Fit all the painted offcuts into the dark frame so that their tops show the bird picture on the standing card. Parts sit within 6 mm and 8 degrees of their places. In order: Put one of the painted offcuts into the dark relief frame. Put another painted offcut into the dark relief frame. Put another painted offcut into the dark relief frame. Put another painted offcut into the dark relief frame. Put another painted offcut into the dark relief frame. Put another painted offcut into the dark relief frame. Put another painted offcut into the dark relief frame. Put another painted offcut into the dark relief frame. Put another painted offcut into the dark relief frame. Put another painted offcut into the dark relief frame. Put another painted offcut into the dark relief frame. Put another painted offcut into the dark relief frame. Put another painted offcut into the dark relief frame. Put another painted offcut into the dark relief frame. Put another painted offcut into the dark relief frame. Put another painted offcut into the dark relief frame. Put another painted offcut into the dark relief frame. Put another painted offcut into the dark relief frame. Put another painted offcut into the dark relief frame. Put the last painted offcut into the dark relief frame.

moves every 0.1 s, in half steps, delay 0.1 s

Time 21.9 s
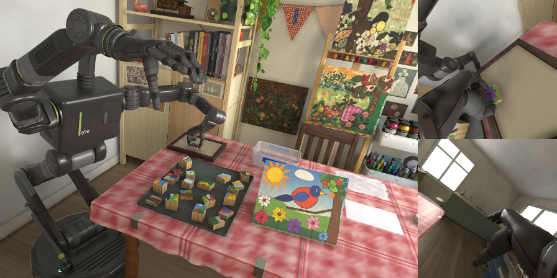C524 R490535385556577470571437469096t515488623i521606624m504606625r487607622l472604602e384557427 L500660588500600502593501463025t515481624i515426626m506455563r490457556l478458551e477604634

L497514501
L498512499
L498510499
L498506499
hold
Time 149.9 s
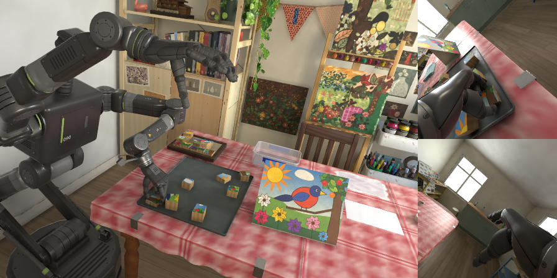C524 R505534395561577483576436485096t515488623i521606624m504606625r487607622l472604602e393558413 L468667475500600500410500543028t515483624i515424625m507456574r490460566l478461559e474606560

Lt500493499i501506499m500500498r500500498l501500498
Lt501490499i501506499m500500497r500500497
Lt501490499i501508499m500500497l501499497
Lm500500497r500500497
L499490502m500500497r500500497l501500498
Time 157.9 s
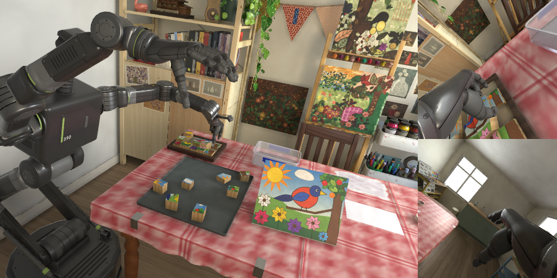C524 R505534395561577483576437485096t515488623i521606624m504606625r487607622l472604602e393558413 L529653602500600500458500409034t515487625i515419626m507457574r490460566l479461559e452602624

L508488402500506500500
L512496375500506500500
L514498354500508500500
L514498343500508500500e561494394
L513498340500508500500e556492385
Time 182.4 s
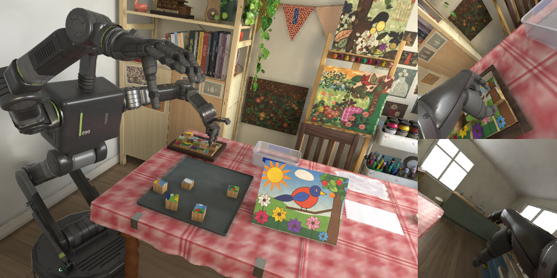C524 R489534386556577470571437468096t515488623i521606624m504606625r487607622l472604602e384557428 L523654593499600500462500407029t515484624i515422626m506456573r491461563l479461558e476601637

L466488402500526500500l500500501e544474450
L458498374500534500500r500499501e555466424
L450496357500540500500r500499501e562466405
L445498348499542502500r500499501e562458392
L446498346499542502500e556448376
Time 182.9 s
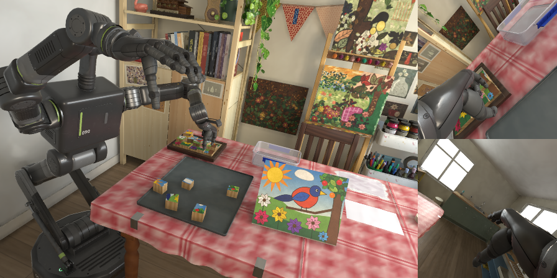C524 R489534386556577470571436468096t515488623i521606624m504606625r487607622l472604602e384557428 L516650570500600501443500418034t515487624i515420626m506456574r490460565l479461559e486595625

L448496347498542499500e544436364
L448496347498542499500e534446361
L447498349498542499500e524466359
L448496347499544502500e515482359
L447498349499544502500e505486363
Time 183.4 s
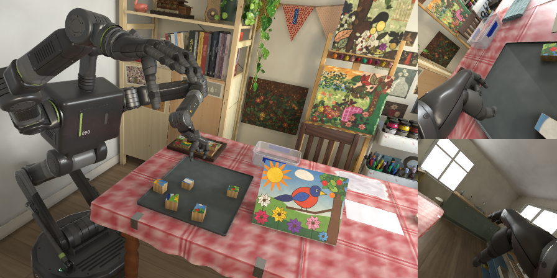C524 R489535386556577470571437468096t515488623i521606624m504606625r487607622l472604602e384557428 L505651534500600501419501442034t515487624i515420626m506456574r490460566l479461559e496584593

L447498349497544501500e494488367
L447498349497542501500
L449496350497542501500
L450498353498542499500
L455506366498538499500e469508397
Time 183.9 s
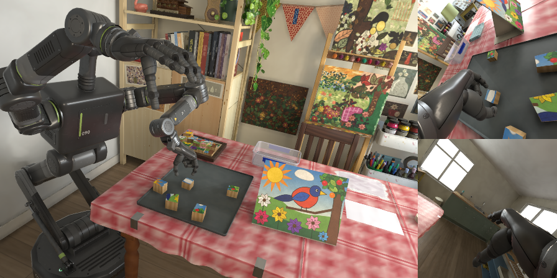C524 R489534385556577470570437468096t515488623i521606624m504606625r487607622l472604602e384557428 L493651498499600501404499473034t515487624i515420626m506456574r490460566l479461559e495582562

L462518387498532499500e471522411
L475526422498522499500e482530440
L486526454498514499500
L495516482
L499506497
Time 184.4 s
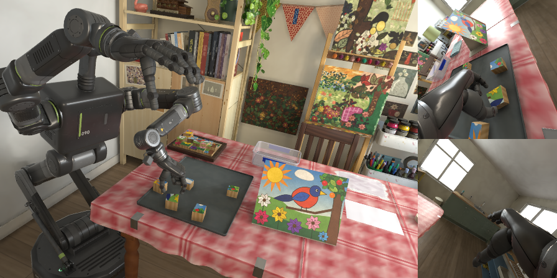C524 R489535385556577470570437468096t515488623i521606624m504606625r487607622l472604602e384558428 L485655473500600501400500496034t515487624i515420626m506456574r490460566l479461559e489587543

hold
L501498503
hold
hold
hold
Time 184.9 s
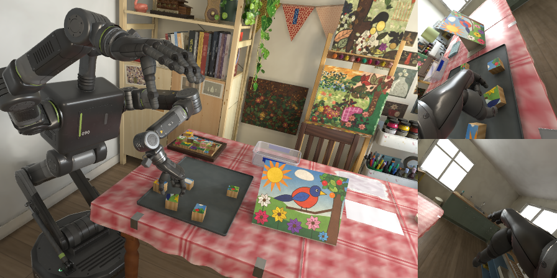C524 R489535385556577470570437468096t515488623i521606624m504606625r487607622l472604602e384557428 L485656473500600501400500497034t515487624i515420626m506456574r490460566l479461559e489587542

L500498504
L502498505
hold
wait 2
L499508502
L498516504497502501500
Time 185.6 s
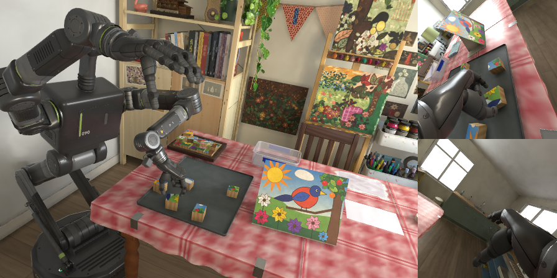C524 R489535385556577470570437468096t515488623i521606624m504606625r487607622l472604602e384557428 L485656473500600501400500497034t515487624i515420626m506456574r490460566l479461559e490587543

L498524504
L498524504t500497500i500503500
L499520502t500495500i500505500
L499512502i500505500
L501504503t500496500i500505500
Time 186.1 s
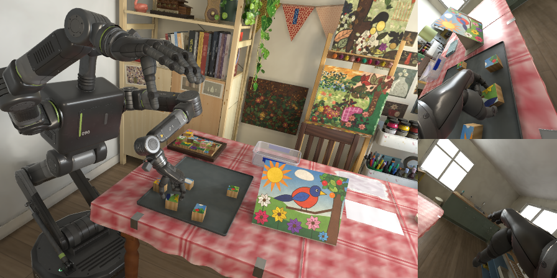C524 R489535385556577470571437468096t515488623i521606624m504606625r487607622l472604602e384557428 L485661473499600499400499498031t515485624i515422626m506456574r490460566l479461559e490590543

Lt500496500i500502500
Li500505499
Lt500490498i501511498m500500498r500500498l500499498
Lt501484497i502517497m501500497r500500497l501500497
Lt501483497i502517497l501499497
Lt501482496i502518496m500500497r500500497l501499498
L499490502501500498500m500500497r500500497l501500498
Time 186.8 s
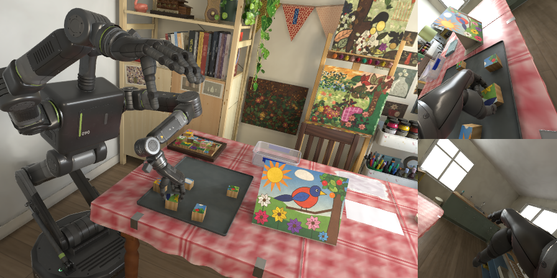C524 R489535385556577470570437468096t515488623i521606624m504606625r487607622l472604602e384557428 L485662473499600500400499498025t515481624i515426625m507456571r490460563l479460557e490591543

L501476503m500500497l500500498
L507452512501504498500m500500497r500500497l500500498
L518424528500510500500e510452544
L538414555500522500500m500500497r500499497l500499498
L557428585500534500500
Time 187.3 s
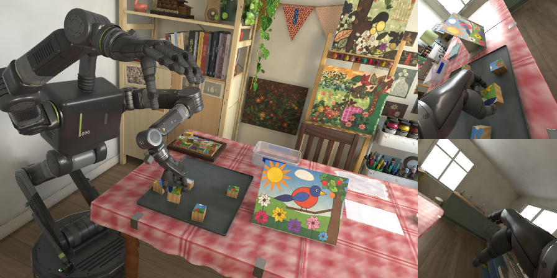C524 R489535385556577470570437468096t515488623i521606624m504606625r487607622l472604602e384557428 L488652476500600500400500502025t515481624i515426625m506456567r490460559l479460554e491587546

L576456611500544500500m500500497l500499498
L585478629500552500500e529506697
L584492637500554500500m500499498r500499499l500499498e508518707
L578496640500556500500e485528714
L564496641500556500500
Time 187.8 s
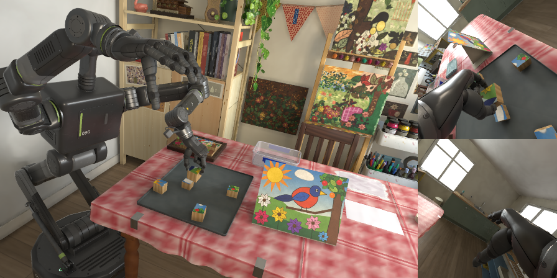C524 R489535386556577470571437468096t515488623i521606624m504606625r487607622l472604602e384557428 L505645503500600500408500539025t515481624i515426625m506456563r490459557l478458551e497583585

L553496642500556500500r499499499
L539498642500556500500
L528498643500556500500
L512498643501556498500
L496498644503558499500
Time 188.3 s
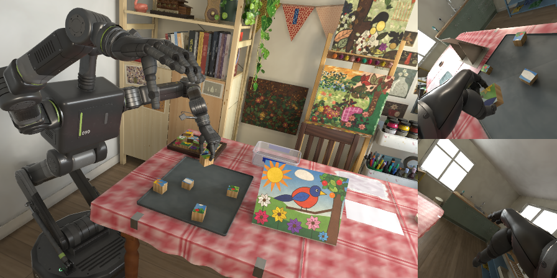C524 R489534386556577470571437468096t515488623i521606624m504606625r487607622l472604602e384557428 L515645536500600500434500575026t515481624i515426625m506455563r489458556l478458550e483595628

L483498644503558499500
L468496644502558501500e394562579
L454496644500558500500e396564566
L441498645502558501500e402564549
L432498645502558501500e404558539
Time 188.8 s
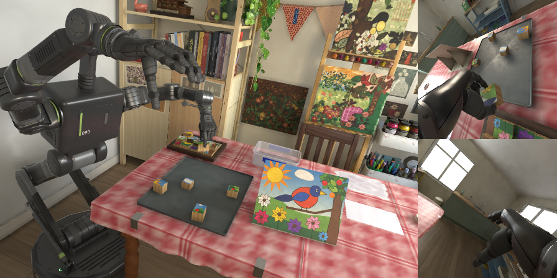C524 R489535386556577470571437468096t515488623i521606624m504606625r487607622l472604602e384558428 L509645569501600499474501596026t515481624i515426625m506455563r489458556l478458550e458610650

L426498644504558502500e412556527
L428504630504552502500
L436514607504544502500
L453522575504532502500
L472522546503520504500
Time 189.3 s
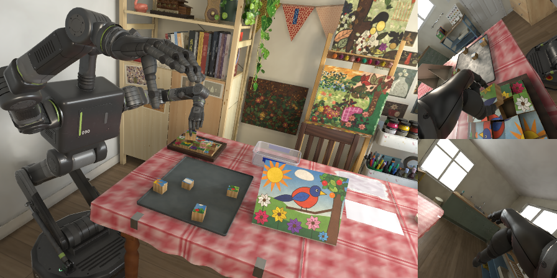C524 R489534386556577470571437468096t515488623i521606624m504606625r487607622l472604602e384557428 L494646599501600499513501599026t515481624i515426625m506455563r489458556l478458550e437622657

L487516523
hold
hold
hold
hold
hold
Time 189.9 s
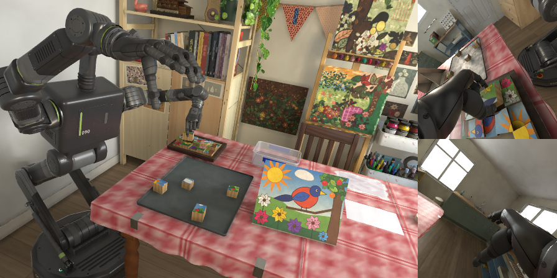C524 R489535386556577470571437468096t515488623i521606624m504606625r487607622l472604602e384557428 L491649603500600500519500598026t515481624i515426625m506455563r489458556l478458550e434623658

L496498498
L495496497
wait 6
L501498498500502500500
L504498497
hold
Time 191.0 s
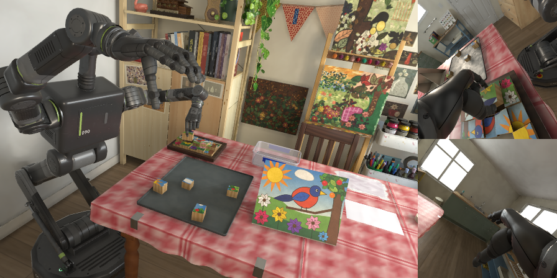C524 R489535386556577470571437468096t515488623i521606624m504606625r487607622l472604602e384557428 L491649603500600500520500598026t515481624i515426625m506455563r489458556l478458550e434623658

L500500500t503482497r500499500
L497506501
L499512502
L501512507
L502508514t500482496e496510498
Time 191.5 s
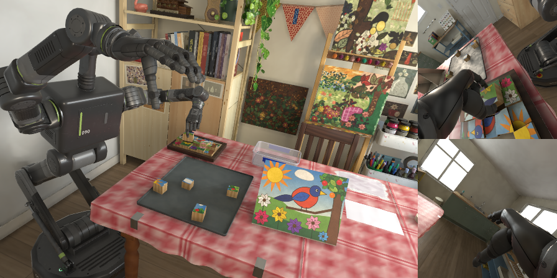C524 R489535386556577470571437468096t515488623i521606624m504606625r487607622l472604602e384557428 L492651603500600500520500598026t516481624i515426625m506455563r490457556l478458550e434623658

L501508512
L499508506
hold
hold
L496498498
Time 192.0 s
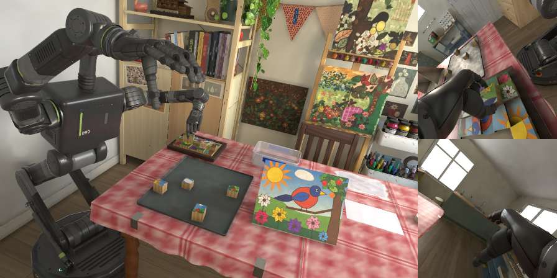C524 R489535386556577470571437468096t515488623i521606624m504606625r487607622l472604602e384558428 L492653605500600500520500598026t516481624i515426625m506455563r490457556l478458550e433624657

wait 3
L498498499
L499502497502500501500
L499510497
L499514497
L497516501
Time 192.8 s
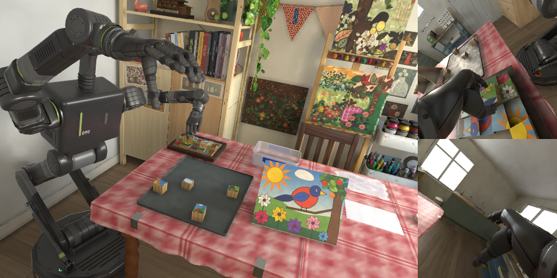C524 R489535386556577470571437468096t515488623i521606624m504606625r487607622l472604602e384558428 L492655604499600501520499598026t516481624i515426625m506455563r490457556l478458550e434624657

L497514501
L497510501
L499506502
hold
L497500501
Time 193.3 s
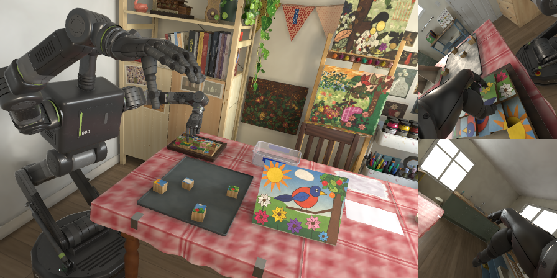C524 R489535386556577470571437468096t515488623i521606624m504606625r487607622l472604602e384558428 L492658605499600501520499598026t516481624i515426625m506455563r490457556l478458550e433624657

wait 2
Lt500491499i501509499
Lt500499500i500500501
Lt500501500i500499500
L498498499t500502500i500499500
Lt500502500i500498499
Lt500502500i500498500
Lt500503500i500497500
Lm500501503r500501502l500501502
Lm500501506r500503504l500501503
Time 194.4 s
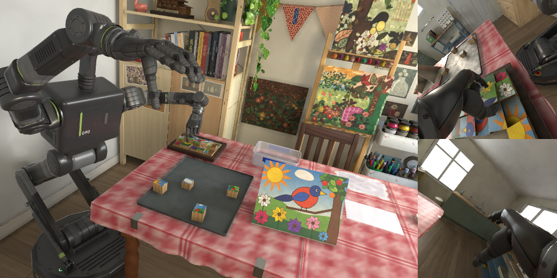C524 R489535386556577470571437468096t515488623i521606624m504606625r487607622l472604602e384558428 L492658605499600501520499598032t515485625i515421625m506455563r490457556l478458550e433624658

Lm500500507r500502506l501502506
L498490499m500500506r500501504l501501503
L498476499498500499500m500500506
L496462494r500500502l501501503
L493456481l501502503
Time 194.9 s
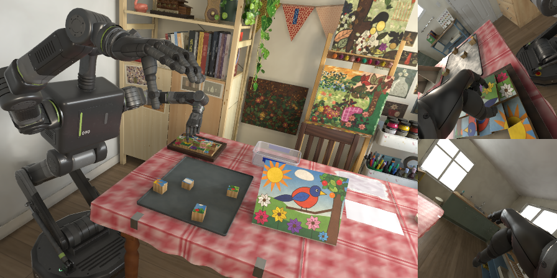C524 R489535386556577470571437468096t515488623i521606624m504606625r487607622l472604602e384558428 L492656605499600500520500598033t515487625i515421625m506456572r490459562l478460555e433624658

L487462456498504499500t500498500i500501500m500500501r500500504l500501504e520498496
L481476423500506500500t500493499i501506499m500500499r500500502l500500501e531492495
L476490391500508500500t500498500i500502500m500500501r500500502l500499501e546486491
L472498367500510500500t500496500i500504500m499500500e563472488
L468498352498512499500t500501500i500499500m500500501e584460477
